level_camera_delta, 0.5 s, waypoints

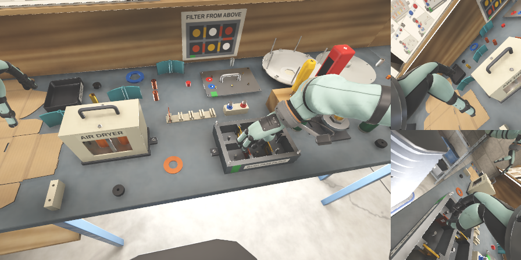R 156 436 269, -8 99 6, -98 -7 -19, 14, tips 13 26 104, 20 52 105, 6 53 105. L -327 275 263, 0 100 0, 17 0 -98, 81, tips 13 10 103, 18 -89 104, 3 -90 105. Base. Head -10 46. Camera 1350, 2 80 59, 100 -2 0

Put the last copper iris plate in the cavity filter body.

R355475585495500494501t500500500i500500500m500500500 L500500500500500500500
